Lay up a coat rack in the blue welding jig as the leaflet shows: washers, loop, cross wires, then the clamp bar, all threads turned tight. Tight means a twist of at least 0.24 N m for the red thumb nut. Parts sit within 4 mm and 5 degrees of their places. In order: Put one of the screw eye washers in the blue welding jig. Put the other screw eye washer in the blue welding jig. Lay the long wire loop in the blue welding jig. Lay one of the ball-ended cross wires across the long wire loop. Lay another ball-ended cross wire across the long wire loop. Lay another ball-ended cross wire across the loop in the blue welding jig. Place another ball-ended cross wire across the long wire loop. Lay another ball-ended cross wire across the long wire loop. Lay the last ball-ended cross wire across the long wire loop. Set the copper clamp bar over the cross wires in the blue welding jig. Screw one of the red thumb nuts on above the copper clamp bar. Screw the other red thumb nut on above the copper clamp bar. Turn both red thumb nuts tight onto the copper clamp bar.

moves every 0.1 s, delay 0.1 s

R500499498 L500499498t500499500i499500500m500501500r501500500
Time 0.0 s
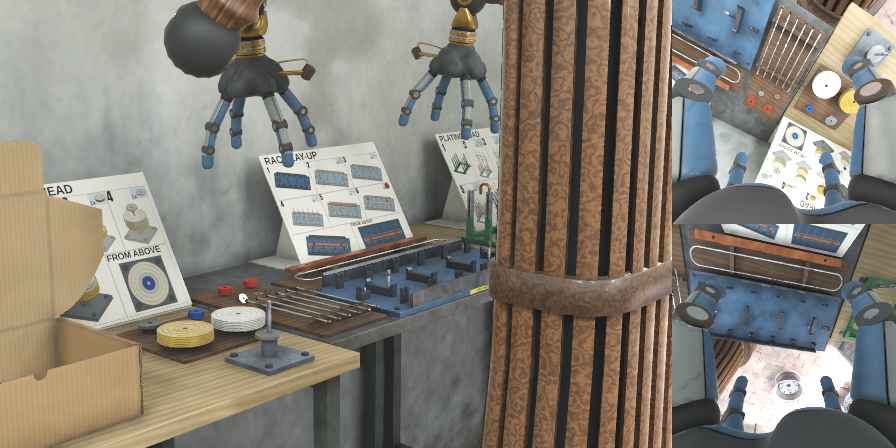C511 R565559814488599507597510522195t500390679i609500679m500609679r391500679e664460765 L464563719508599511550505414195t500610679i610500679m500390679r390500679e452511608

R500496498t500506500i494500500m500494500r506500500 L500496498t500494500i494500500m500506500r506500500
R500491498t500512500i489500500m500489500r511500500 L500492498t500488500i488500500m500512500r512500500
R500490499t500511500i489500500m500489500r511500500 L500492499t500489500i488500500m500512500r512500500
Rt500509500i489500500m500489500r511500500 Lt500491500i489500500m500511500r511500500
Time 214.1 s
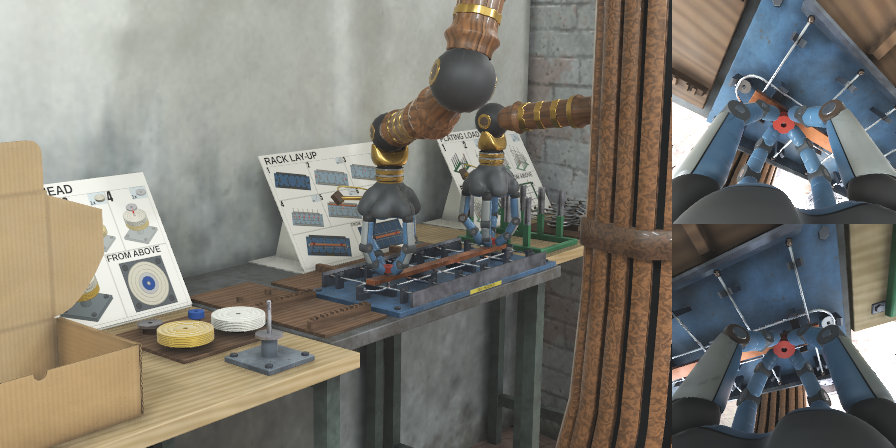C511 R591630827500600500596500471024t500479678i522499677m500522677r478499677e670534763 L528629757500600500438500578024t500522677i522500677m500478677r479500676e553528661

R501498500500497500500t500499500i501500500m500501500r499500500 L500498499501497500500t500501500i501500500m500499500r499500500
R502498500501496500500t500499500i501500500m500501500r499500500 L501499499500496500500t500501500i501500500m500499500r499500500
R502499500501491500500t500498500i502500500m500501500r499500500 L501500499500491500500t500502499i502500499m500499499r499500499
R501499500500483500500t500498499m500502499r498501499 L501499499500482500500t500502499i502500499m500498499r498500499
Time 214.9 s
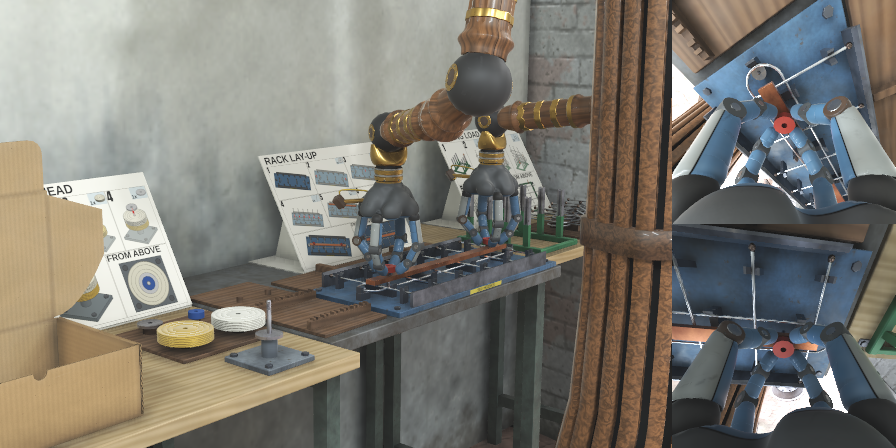C511 R592629828500600500597500523034t500473677i526499677m500527677r473499677e670534763 L527629757500600501407500537034t500527677i527500677m500473677r474500676e560530662

R501499500500453500500t500498501m500502501r498500501 L502499500499455500500t500501501i502500501m500498501r499500501
R501499500500453500500t500497501i503501501m500502501 L501499500500454501500t500502501i503500501r498500502
R501500500500453500500t500498501m500502501r498500501 L501499500500454501500t500502501m500497501r497500502
R501500499500453500500 L501499499500455500500t500502501i502500501m500498501
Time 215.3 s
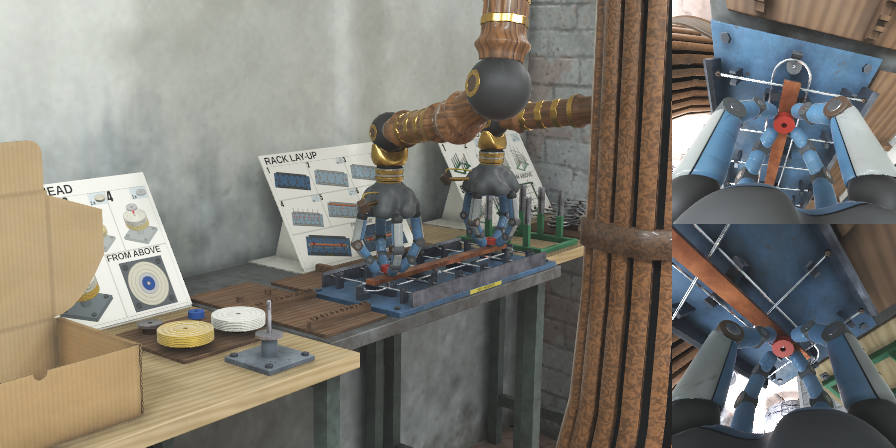C511 R592629828500600500559500581038t500471678i529500678m500529678r471499678e670534763 L527629757500600501405500468037t500528678i528500678m500472677r472500677e568531665

R501499499500454500500i501500501 L501500499500455499500m500498501r498500501
R501499499500454500500 L501499500500455500500i501500501
R501499500500453500500 L501499500500455500500
R501499500500453500500 L501499500500455500500
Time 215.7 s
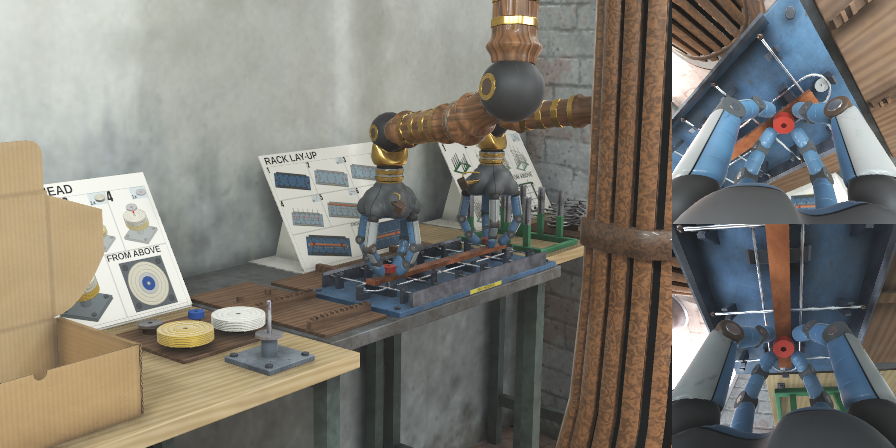C511 R591629827500600500491500600040t500470679i530500679m500530678r470499679e671534763 L527629757500600501447500415040t500530679i530500679m500470678r470500678e574532667

R501499500500454500500 L501499500500455500500
R501500500500454499500 L501499500500455500500
R501500499501453499500 L501499500500454500500
R501499499500453500500 L501500500500454500500
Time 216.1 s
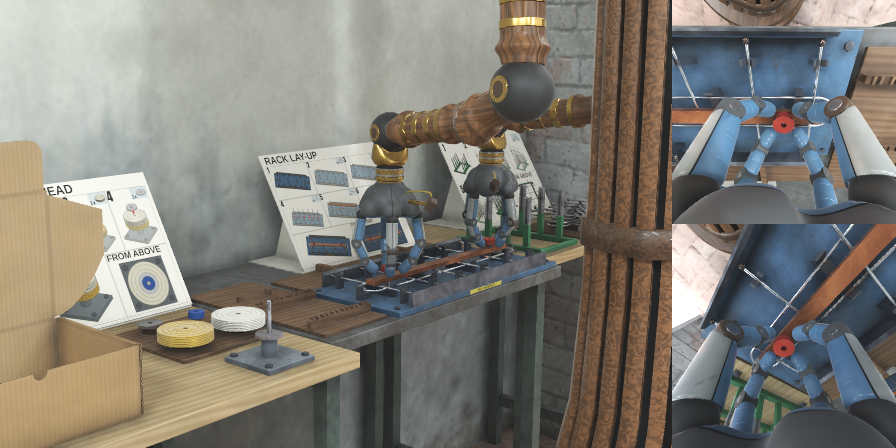C511 R592629828500600500428500570040t500470679i530500679m500530678r470499679e670534764 L527629757500600500514501401040t500530679i530500679m500470678r470500678e579533670

R501499499500454500500 L501500499500455500500
R501499500500454500500 L501499499500455500500
R501500500500453500500 L501499499500455500500e504500504
R501499500500453500500 L501499499500455500500
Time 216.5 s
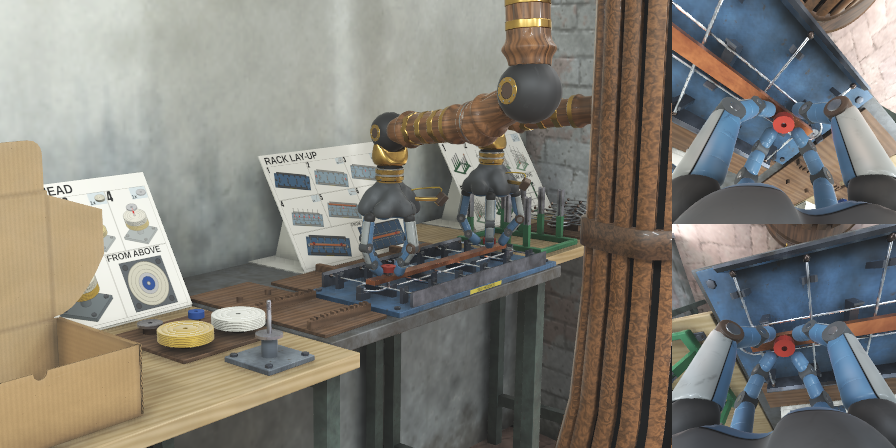C511 R592629828500600500400500506040t500470679i530500679m500530678r470499679e671534764 L527629757499600500574500433040t500530679i530500679m500470678r470500678e583533672

R501499499500453500500 L501499499500455500500
R501499499500454500500 L501499499501455500500
R501500499500454500500 L501499500501455500500
R501500500501453500500 L501500500500454500500
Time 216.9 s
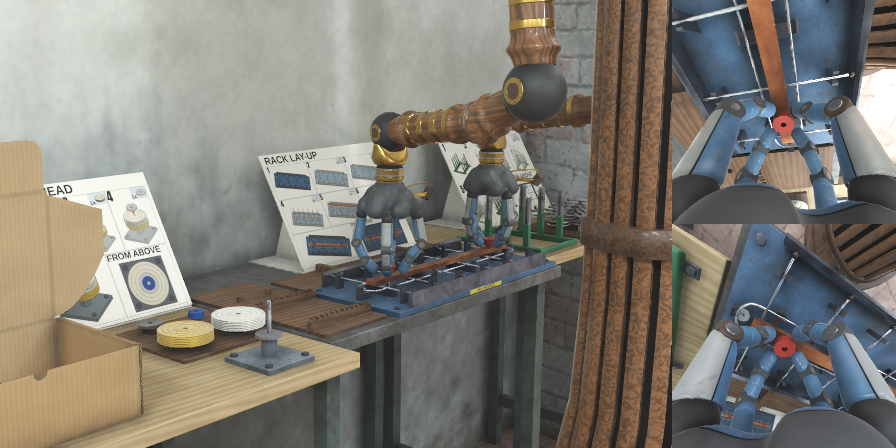C511 R592629828500600500421500439040t500470679i530500679m500530678r470499679e671534764 L527629757500600500600500496040t500530679i530500679m500470678r470500678e585533674

R501499500501453500500 L501500500500454500500
R501499499500454500500 L501499499500455500500
R501499499500454500500 L501499499500455500500
R501499499500453500500 L501499499500455500500
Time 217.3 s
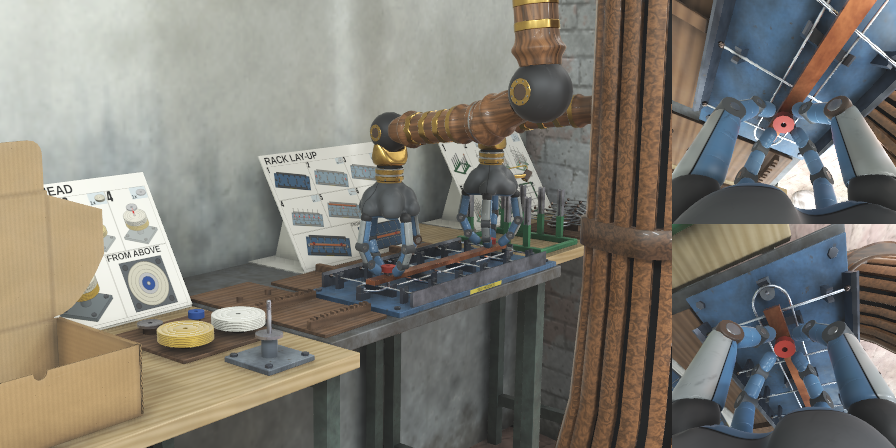C511 R592629828500600500480500402040t500470679i530500679m500530678r470499679e671534764 L527629757500600500579500561040t500530679i530500679m500470678r470500678e588534676

R501499499500453500500 L501499500501455500500
R501500500500453500500 L501499500501455500500
R501500500500464500500 L501499499500454500500
R501499499500483500500 L501499499500452500500
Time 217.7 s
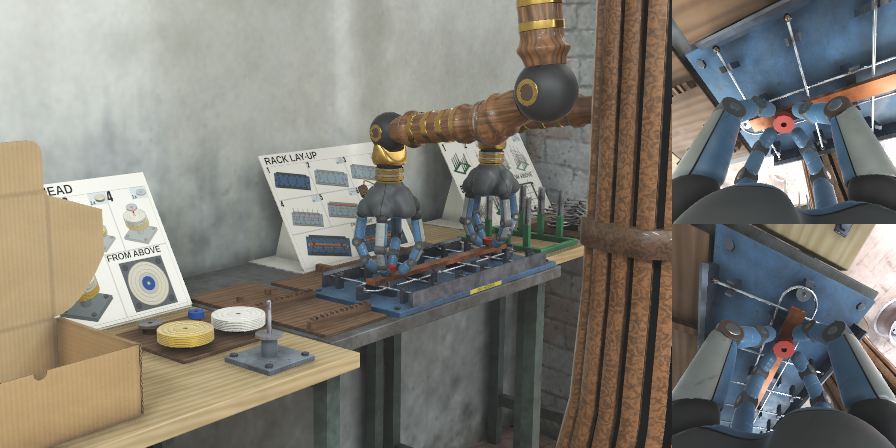C511 R592629828500600500548500412040t500470679i530500679m500530678r470499679e671534764 L527629757500600500522500598040t500530679i530500679m500470678r470500678e591534678

L501500500500460500500
L501500500500480500500
L500499499500495500500
L501499499
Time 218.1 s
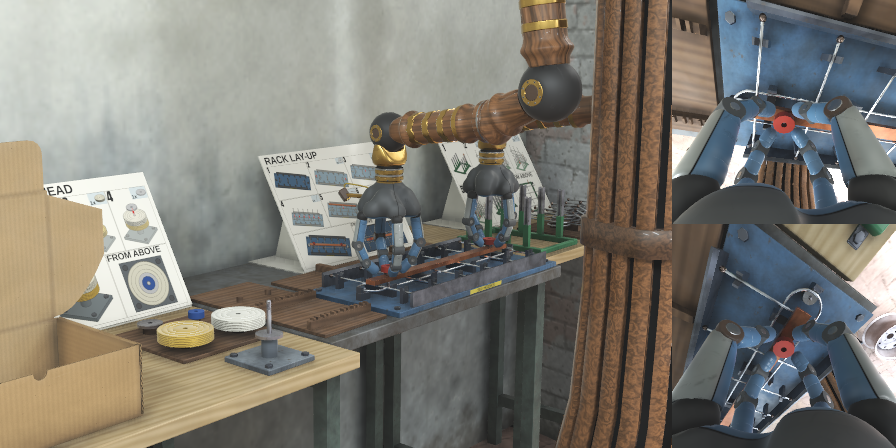C511 R592629828500600500555500416040t500470679i530500679m500530678r470499679e671534764 L527629757500600500476500597040t500530679i530500679m500470678r470500678e593534680

hold
R501499500500501501500t500505500i495500500m500496500r504501500 L501499500500501501500t500495500i495500500m500504500r504500500
R501499500500503501500 L501499500500503501500m500509500
R501500499500507500500t500505500i495500500m500496500r505500500 L501499500500507500500t500495500i495500500m500504500r504500500
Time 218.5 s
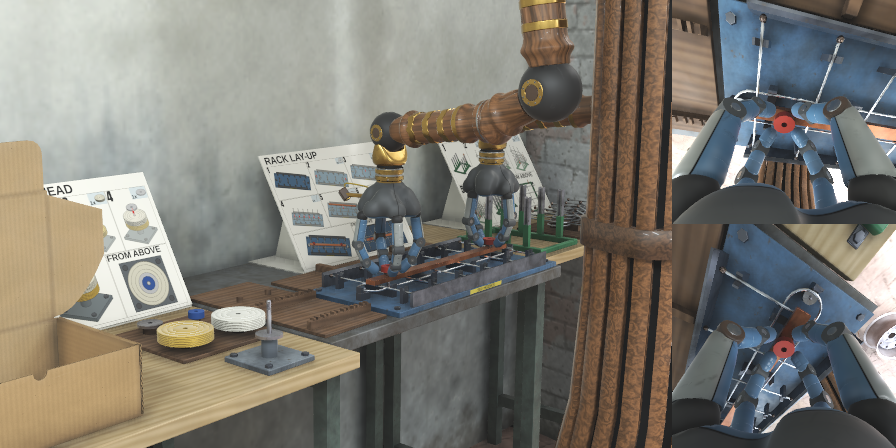C511 R592629828500600500554500416036t500472679i528500679m500528679r471500679e671534764 L527629757500600500477500597036t500527679i528500679m500472679r471500679e593534680

R500500499501513500500t500505500i495500500m500496500r505500500 L501500499500513500500t500495500i494500500m500505500r505500500
R500499500501522500500t500504500i495500500m500496500r505500500 L501500499500522500500t500499500i495500500m500501500
R501499500500535500500t500503500m500495500r505500500 L501500499500534500500t500501500i499500500m501500500r505500500e492501495
R501499499500544500500t500506497i491500495m500491495r509499495 L501500499500543500500t500493497i490501495m501509496r508500496
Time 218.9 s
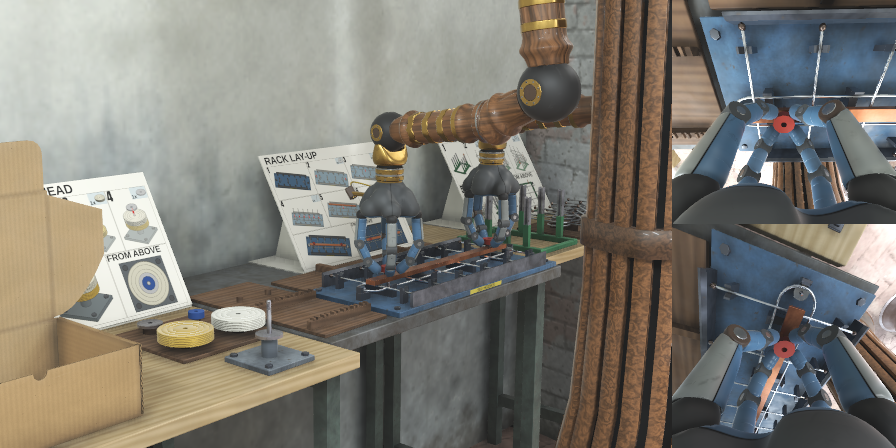C511 R592629828500600501529501404028t500477679i523500680m500525679r476501679e671534764 L527629757500600500504500600030t500525679i524499680m499475679r476500679e592534679

R501500499500547500500t500512493i481500489m499481489r519499489 L501499499500546500500t500485492i479501488m500520489r518500489
R501500500500548501500t500514491i479500487m499479487r521499487 L501499500500546500500t500479488i470501481m500528482r526499482
R501499500500548501500t500514491i479501487 L501499500500546500500t500481489m500526484r525499484
R500498500500547500500t500516490i475500484m499476485r525500485 L501498500500546500500i472502483
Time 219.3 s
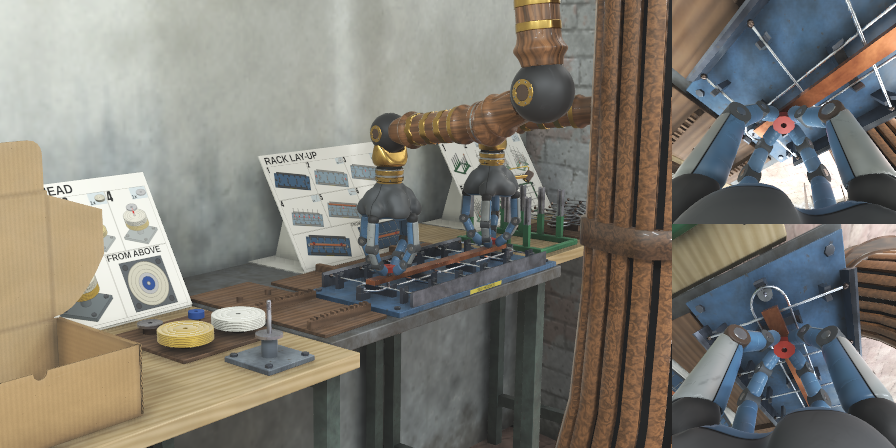C511 R592630828500600500459500409024t500479678i522500678m500523678r478500678e671534764 L527630757500600500567500574023t500522678i522498678m499479677r479501677e589534676

R500498500500547500500t500517490i474500484m500475485r526500484 L501498499500546500500
R500498500500548501500m500474484 L501498499500546500500i473503483m502526484r524498485
R500498500500548501500 L501498500500546500500
R500498500500547500500 L501498500500546500500
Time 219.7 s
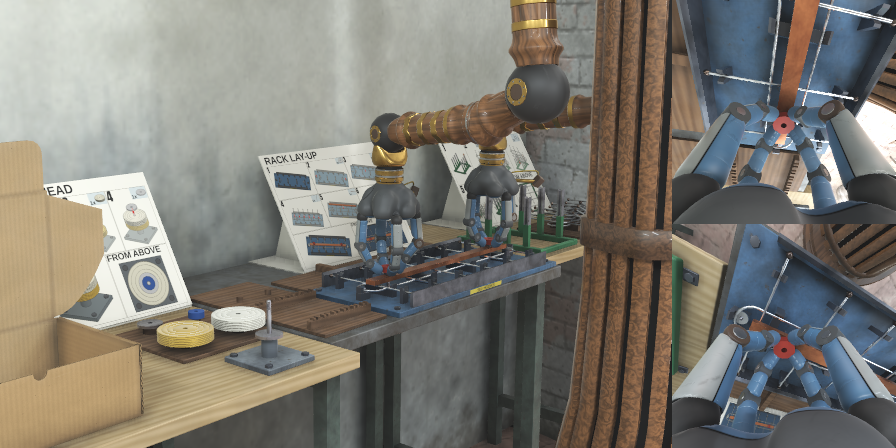C511 R592630827500600500409500459024t500479678i521500678m500522678r478500678e671534764 L527630757500600500599500513023t500522678i522498678m499479677r479501677e587534675

R500498501500547500500 L501498500500546500500
R500498501500547501500 L502498500500546500500
R500498501500547501500 L502498499500546501500
R500498501500548501500 L502498499500546501500
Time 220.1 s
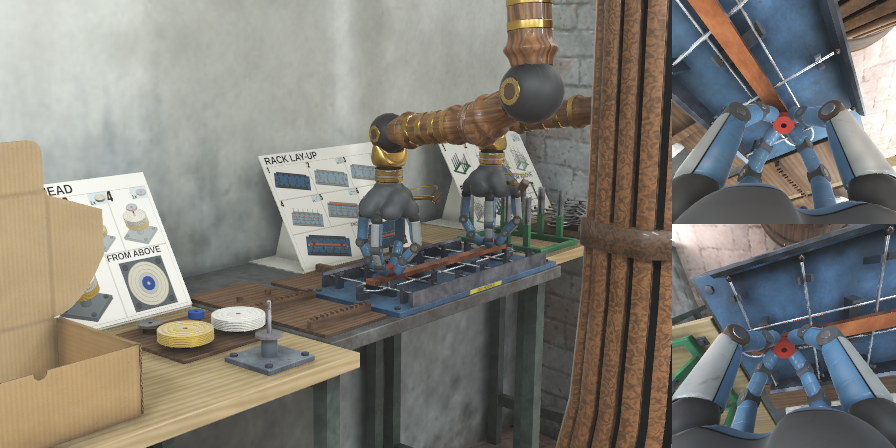C511 R592630827500600500404500529024t500479678i521500678m500522678r478499678e671534764 L527630757500600500584500446023t500521678i522498678m499479677r479501677e584534673

R500498501500548500500 L502498499499546500500
R501498501500547500500 L502498499499546500500e488499496
R501498501500547501500 L502498499500546500500
R501498501501548501500 L502497499500547500500
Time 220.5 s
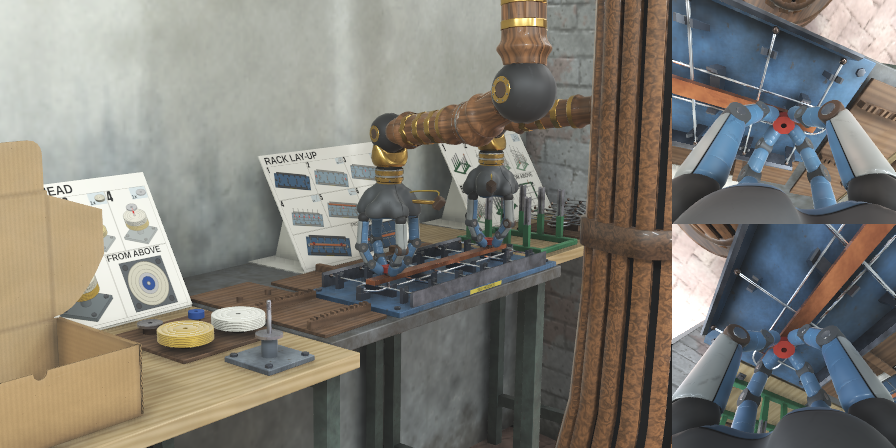C511 R592630827500600500448500585024t500479678i521500678m500522677r478499678e670534764 L527630757500600500529500404023t500521678i522498678m499479677r479501677e580533671

R501498501501548500500 L502497499500546500500
R501498501500547501500 L502498499500546500500
R501498501500547501500 L502497499500546500500
R501498501500547500500m500475485r526502484 L502497499500546501500
